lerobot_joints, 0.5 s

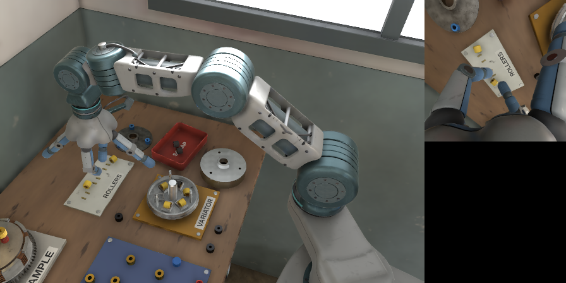R joints 45 -61 48 57 1 76 -101, 661 19 68, -1 0 -100, -44 90 0, 23, tips 0 -21 158, 124 0 138, 0 21 158, -124 0 139. Torso joints 485. Camera 130 449 764, 34 -64 -69, -86 -52 5
{"j1.pos": 45.1, "j2.pos": -61.0, "j3.pos": 47.6, "j4.pos": 56.9, "j5.pos": 0.6, "j6.pos": 75.8, "j7.pos": -100.6, "grip.pos": 14, "thumb_x.pos": 0.0, "thumb_y.pos": -20.5, "thumb_z.pos": 157.8, "index_x.pos": 123.8, "index_y.pos": 0.0, "index_z.pos": 138.3, "middle_x.pos": 0.0, "middle_y.pos": 21.0, "middle_z.pos": 157.6, "ring_x.pos": -123.6, "ring_y.pos": 0.0, "ring_z.pos": 138.5, "t1.pos": 485.5}

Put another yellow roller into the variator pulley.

{"j1.pos": 40.7, "j2.pos": -59.1, "j3.pos": 52.3, "j4.pos": 51.1, "j5.pos": -0.1, "j6.pos": 76.4, "j7.pos": -107.6, "grip.pos": 14, "thumb_x.pos": 0.0, "thumb_y.pos": -20.5, "thumb_z.pos": 157.8, "index_x.pos": 123.9, "index_y.pos": 0.0, "index_z.pos": 138.8, "middle_x.pos": 0.0, "middle_y.pos": 20.9, "middle_z.pos": 157.6, "ring_x.pos": -123.3, "ring_y.pos": 0.0, "ring_z.pos": 138.4, "t1.pos": 486.2}
